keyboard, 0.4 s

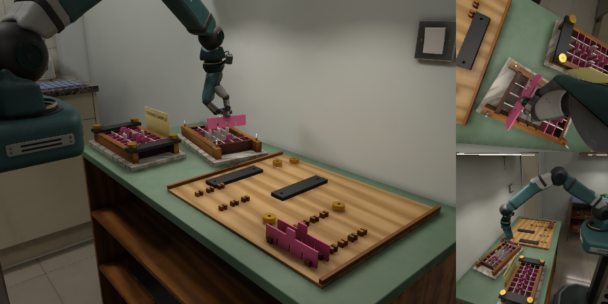R 2 293 1227, 64 74 21, -74 67 -12, 0, tips 37 58 115, 21 45 118, 5 40 110. Base. Camera 1254, 0 33 94, 100 1 0

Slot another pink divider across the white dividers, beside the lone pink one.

> a10 f28 w31 q4
